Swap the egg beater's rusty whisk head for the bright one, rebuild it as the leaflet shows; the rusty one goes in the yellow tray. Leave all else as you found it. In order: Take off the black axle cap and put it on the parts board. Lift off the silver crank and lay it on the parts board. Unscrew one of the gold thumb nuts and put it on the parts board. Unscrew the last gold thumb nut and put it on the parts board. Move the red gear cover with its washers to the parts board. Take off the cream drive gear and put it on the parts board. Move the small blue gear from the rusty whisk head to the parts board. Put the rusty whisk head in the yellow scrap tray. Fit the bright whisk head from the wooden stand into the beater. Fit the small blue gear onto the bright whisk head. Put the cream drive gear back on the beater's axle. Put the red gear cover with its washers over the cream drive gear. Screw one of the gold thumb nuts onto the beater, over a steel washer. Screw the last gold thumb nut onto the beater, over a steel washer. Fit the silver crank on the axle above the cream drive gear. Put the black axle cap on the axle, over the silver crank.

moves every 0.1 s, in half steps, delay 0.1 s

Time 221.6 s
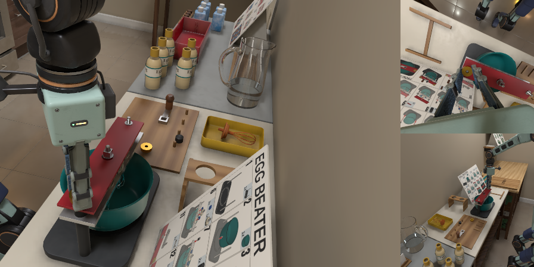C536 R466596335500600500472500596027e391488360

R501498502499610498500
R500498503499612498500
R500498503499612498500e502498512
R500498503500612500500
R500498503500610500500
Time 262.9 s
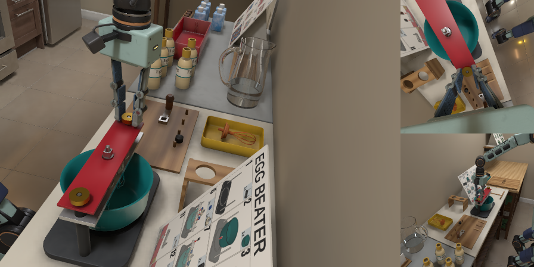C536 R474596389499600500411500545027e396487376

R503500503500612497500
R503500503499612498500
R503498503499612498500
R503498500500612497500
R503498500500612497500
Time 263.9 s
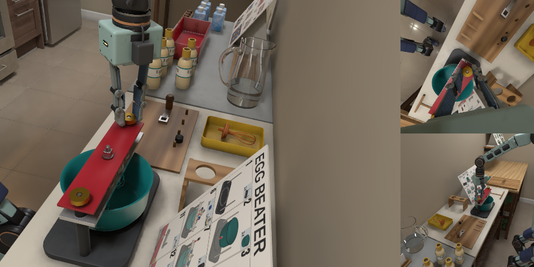C536 R474597389500600500584500554027e396487386

R503498500499614498500
R503498500500612497500
R501498502500610497500
R501498502499612498500
R501498502499612498500
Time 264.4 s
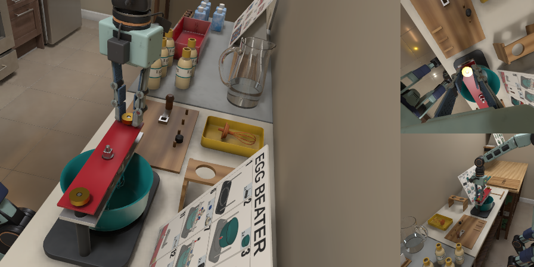C536 R474597389500600500584500446027e396487392

R501498502500612497500
R501498502500598497500
R501498502500572500500
R501498502500550500500
R500498503500540500500e498502517
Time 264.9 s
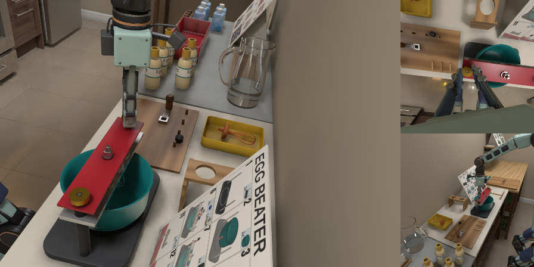C536 R474597389500600500519500402027e396488396

R500500503500540500500e500510550
R500500503500538500500e503520578
R501498504500524500500e501518561
hold
hold
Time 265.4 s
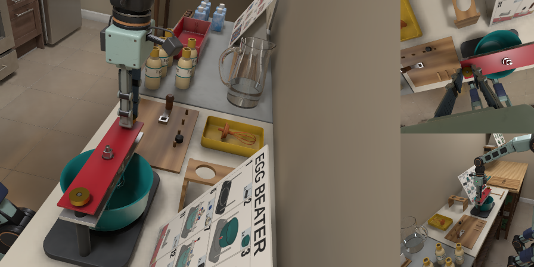C536 R474597389500600500484500401027e396491408

hold
R501498504500500500514
hold
hold
hold
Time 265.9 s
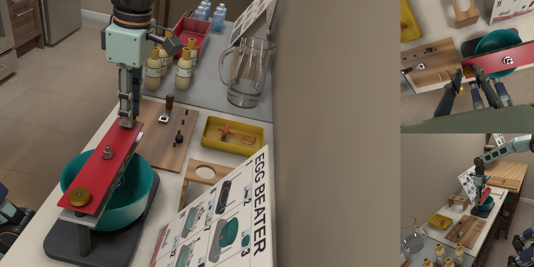C536 R474597389500600500484500401039e396491408

hold
hold
R499500498500478500500
R499500498500434500500
R499500498500402500500
R499500498500390500500
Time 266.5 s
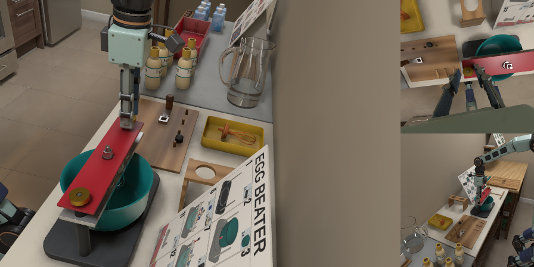C536 R474597389500600500506500400041e396491406

R500500500500388500500
R502500499499388498500
R502500499500390500500
R500500500500388500500
R500500500500388500500
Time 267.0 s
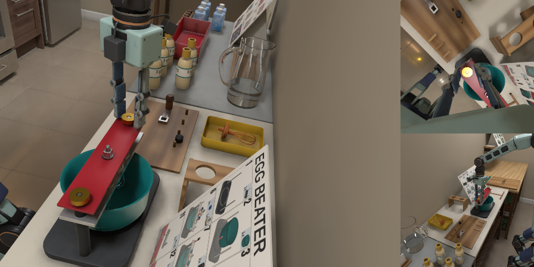C536 R474597389500600500593500464041e395488398

R498500501500388500500
R500500500500388500500
R500500500500388500500
R500500500500390500500
R500500500498388501500
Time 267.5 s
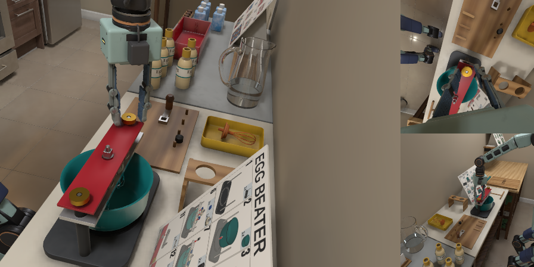C536 R474597389500600500584500555041e395487393

R500500500498388501500
R500500500500390500500
R500500500500390500500
R499500498500388500500
R500500500500388500500
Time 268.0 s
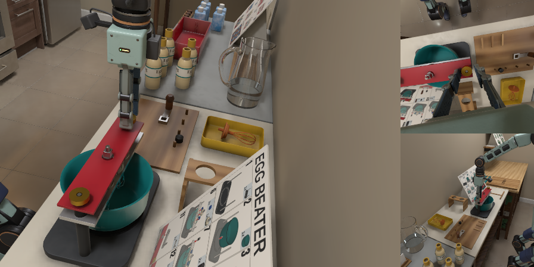C536 R474597389500600500484500599041e395487386

R500500500500388500500
R500500500498386501500
R500500500498388501500e502500490
R502500499500388500500
R500500500500388500500
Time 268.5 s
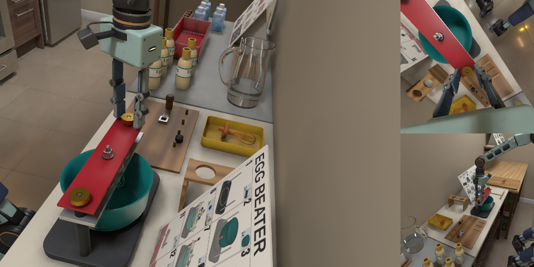C536 R474597389500600500411500546041e396487383

R499500498500390500500
R500500500500388500500
R500500500500388500500
R500502500500388500500
R500502500498390501500
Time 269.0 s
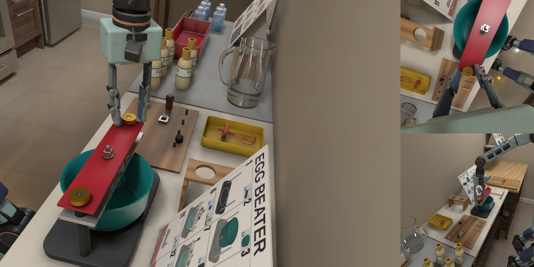C536 R474596389500600500416500445041e396487378

R500500500500390500500
R500500500500400500500
R499500498500430500500
R500500500500450500500
R500500500500460500500
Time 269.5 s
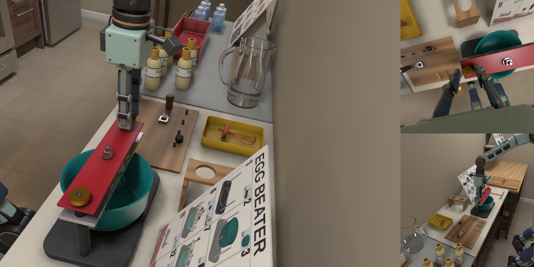C536 R474597389500600500496500400041e396488373

R500502500500460500500e507512455
R500502500500462500500e512524420
R502500496500476500500e509520435
hold
hold
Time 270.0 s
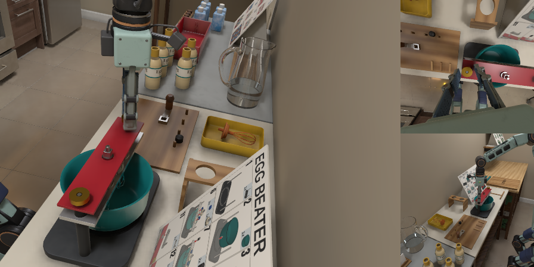C536 R474597389500600500526500403041e398491361

hold
R500500500500500500460
hold
hold
hold
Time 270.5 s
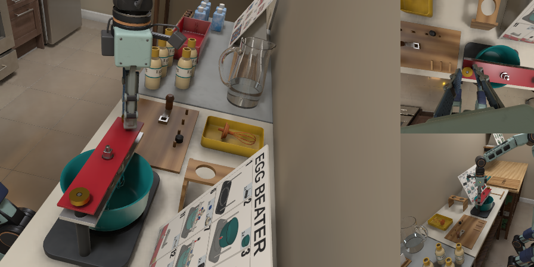C536 R474597389500600500526500403030e398491361

hold
hold
R500500500500506500500
R500500500500542500500
R500500500500584500500
